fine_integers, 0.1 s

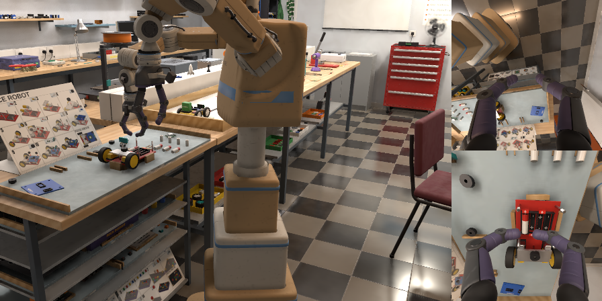R 443 -230 97, 0 1 -100, -85 53 1, 18, tips 0 -18 130, 0 17 130. L 309 309 301, 0 -1 -100, 63 78 -1, 31, tips 0 24 146, 0 -23 147. Base. Camera 181 1412 588, -6 -95 -32, -100 6 2
44322,-22995,9660,15174,-27507,-146,1774,0,-1764,12992,0,1670,13048,30867,30921,30058,10409,29622,-100,3058,0,2385,14576,0,-2333,14679,0,0,0

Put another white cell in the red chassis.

42012,-26250,10529,15265,-27232,-653,2024,0,-1880,12989,0,1858,13047,30853,30904,30068,10410,29620,-102,3091,0,2387,14581,0,-2374,14705,3,9,6
